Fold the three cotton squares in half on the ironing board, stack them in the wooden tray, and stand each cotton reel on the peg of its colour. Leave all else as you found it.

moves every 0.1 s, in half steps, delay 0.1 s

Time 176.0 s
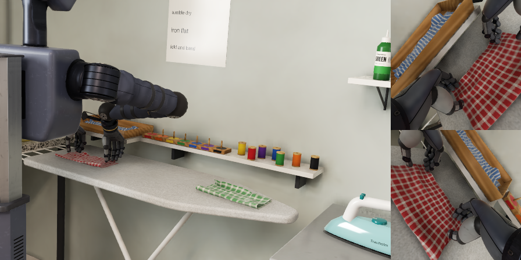C511 R417628711498599486512514598031t515524625i521570626m504570626r487570622l472572610e484560652 L376628738490599491426486434032t515477624i521430625m504430625r487429622l473427609e287570699

hold
hold
R501486498 L500486500
R501470498 L500472500
R500462500 L498462499
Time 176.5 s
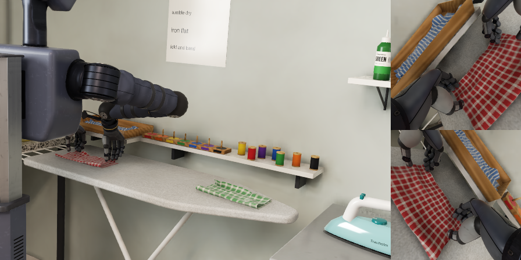C511 R417625711498599486512514598031t515524625i521570626m504570626r487570622l472572610e484559652 L376625738490599491426486434032t515477624i521430625m504430625r487429622l473427609e287569699

R497464498 L499462497
R494472494501500498500 L498472492501500498500
R490480489504500498500 L495482485502500497500
R483486479507498500500 L490486472504500493500
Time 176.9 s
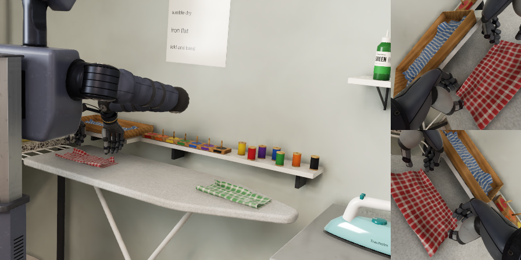C511 R417619710499599487512513598031t515524625i521570626m504570626r487570622l472572610e485556653 L375619737491599492426487434032t515477624i521430625m504430625r487429622l473427609e286567700

R474490471512496500500 L486488460508500491500
R469494463516498498500 L484492451511500490500
R467494459516498498500 L483494449510500488500
R467496462516496498500 L484498451509500489500
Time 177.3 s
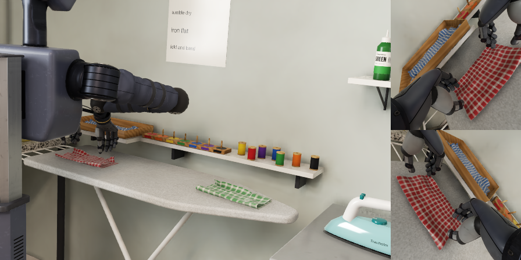C511 R411617704500600497510503599031t515524625i521570626m504570626r487570622l472572610e484557653 L372617728498600498426497433032t515477624i521430625m504430625r487429622l473427609e278566695

R472498470513496499500 L487500458508500491500
R485500483507498500500 L492500476
R496500495 L498500492501500498500
hold
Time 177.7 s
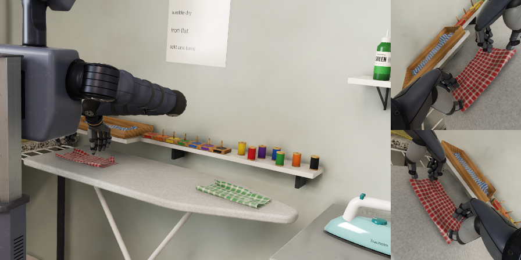C511 R406617699500600505508495600031t515524625i521570626m504570626r487570622l472572610e483559653 L370617721503600503426504433032t515477624i521430625m504430625r487429622l473427609e271565689

hold
hold
hold
hold
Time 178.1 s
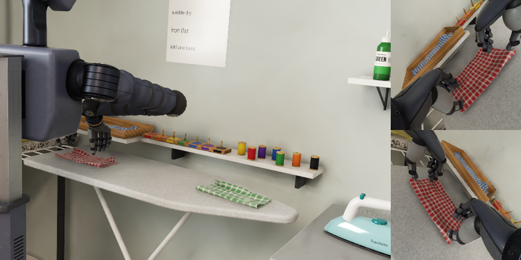C511 R406617699500600504508496600031t515524625i521570626m504570626r487570622l472572610e483559653 L370617721503600503426504433032t515477624i521430625m504430625r487429622l473427609e271565689

L498498499
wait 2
L500500500
hold
R499504497 L499504497
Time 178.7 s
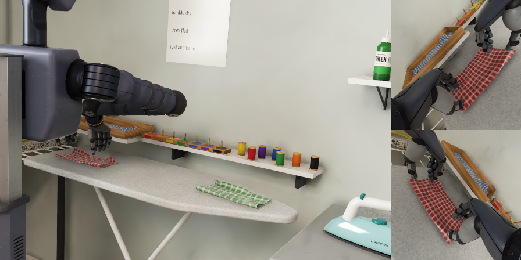C511 R406617699500600504508496600031t515524625i521570626m504570626r487570622l472572610e483559653 L370617721503600503426504433032t515477624i521430625m504430625r487429622l473427609e271565689

R497512493 L498512496
R494520491 L495518492
R494524491 L494524491
R495526492 L495528492
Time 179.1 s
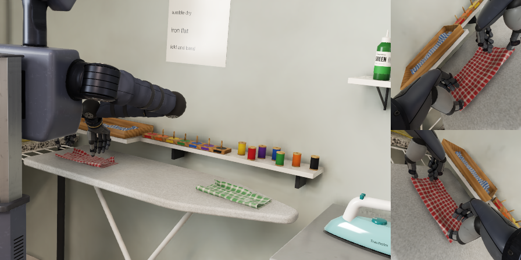C511 R405620698500600504508496600031t515524625i521570626m504570626r487570622l472572610e482562653 L369620720503600503426504433032t515477624i521430625m504430625r487429622l473427609e270566688

R496530495 L496530495e498504496
R498532496 L498530496e499504497
R499530497 L499530497
R500526500 L501526498
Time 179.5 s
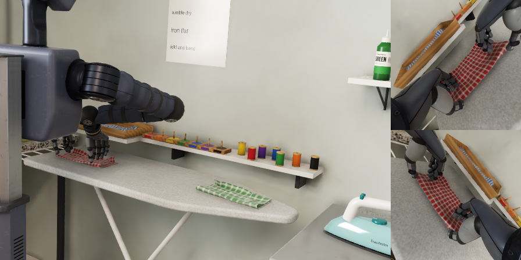C511 R405626697500600504508496600031t515524625i521570626m504570626r487570622l472572610e481565653 L368626719503600503426504433032t515477624i521430625m504430625r487429622l473427609e270568687

R500522500 L500522500
R499514497 L500514500
R501506498 L498506499
Rt501499500 L498506499
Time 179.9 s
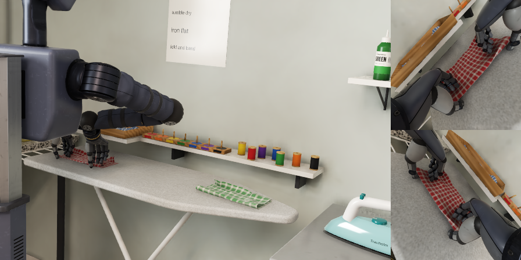C511 R404630697500600505508495600031t514524625i521570626m504570626r487570622l472572610e480567652 L369630719503600503426505433032t514477624i521430625m504430625r487429622l473427609e270569687

R502506501
Rt501498500 Lt501501500
Rt501500500i500499500m500498500r500499500l500499500 Lt501497500i500502500m500501500r500507500l500507500
R501506503 L501506503t501493499i500504499m500502499
Rt501502500i500498500r500494500l500494500 L502506504t502486497i500507498m500504499r500505500
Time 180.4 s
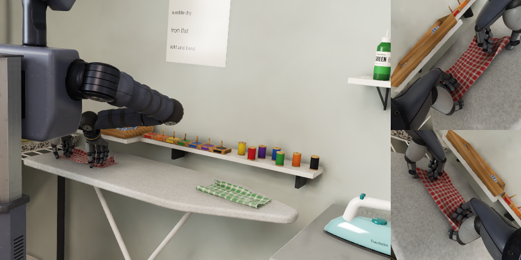C511 R404630696500600504508496600030t514524624i521569626m504570626r487570622l472572610e480567652 L368630719503600503426504433030t514476624i521431625m504430625r487433622l472431610e270569686

R501506506t501509498i500495499m500497499r500494500l500494500 Lt503478493i499511497m500506498
Rt502517496i500491498m500495498 L502504504t502480493i499510497m500506498r500501500l500501500
R501506506t503526492i500487496m500493497r500497500l500498500 L502502504t502482493i500511497m500507498r500502500l500502500
R501502503t502520493i500489496m500494498l500498500 Lt501489496r500503500l500503500
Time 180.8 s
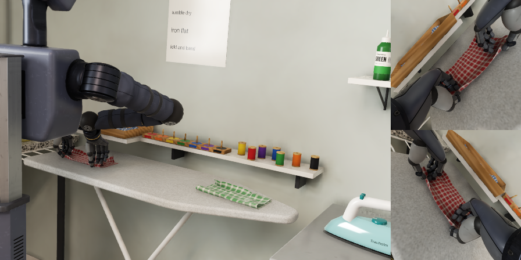C511 R405630697500600504508496600013t516536622i521563624m504565624r487564622l472566610e480567652 L369631719503600503426504433001t517455618i520441623m504437623r487436622l473434609e271570687

R502502501t502514495i499490497m500495499r500497500l500497500 L502500501t500492498i500508498m500504500r500503500l500503500
Rt501511496i499491498m500495500r500497500l500497500 L503500502r500503500l500503500
R501500503t501509497r500497500l501497500 Lt499495498i499508498r500503500l500503500
R502500504i500490497m500497499r500496500l501496500 L502502504t499495499m501502500r500503500l500503500
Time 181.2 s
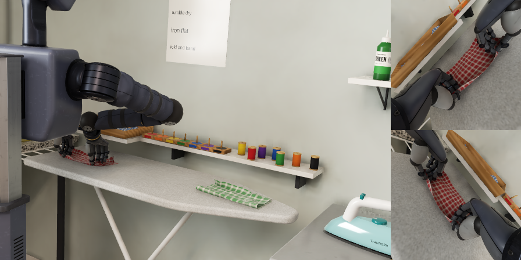C511 R404630698500600505508495600000t516546619i520559624m504559623r487560622l472563610e480567652 L369630720503600503426504433000t518454619i521440624m504440623r487440622l472438609e271570687

R502502504t501506498i500492498m500498500r500496499l500496500 L502502504t499497499i500507498
R501502506t500505498 L502502504t500492497i500510497m500503499r500502500l500502500
Rt500504499i500493499r500498500 Lt500493497m500503499
R501502506t501509497i500491497m500498500l500499500 L502502504t500486493i499514495m500505498
